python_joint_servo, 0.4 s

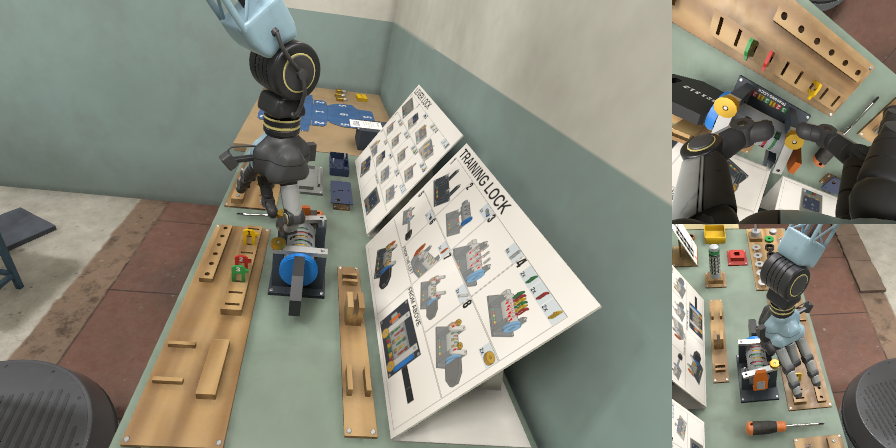R joints 15 40 25 107 -26 38 -82, 699 46 92, 0 0 -100, -30 95 0, 26, tips 0 -24 157, 30 125 157, 0 25 160, -30 124 157. Torso joints 518. Camera 636 -551 487, 24 80 -54, 97 -21 12
arm.servo_j([0.254, 0.706, 0.428, 1.866, -0.452, 0.669, -1.433])
arm.gripper.move(0.026)
arm.move_thumb(0.000, -0.024, 0.157)
arm.move_index(0.030, 0.125, 0.157)
arm.move_middle(0.000, 0.025, 0.160)
arm.move_ring(-0.030, 0.124, 0.157)
torso.move(0.518)

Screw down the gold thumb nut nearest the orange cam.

arm.servo_j([0.224, 0.746, 0.428, 1.781, -0.450, 0.713, -1.428])
arm.gripper.move(0.028)
arm.move_thumb(0.000, -0.026, 0.158)
arm.move_middle(0.000, 0.024, 0.160)
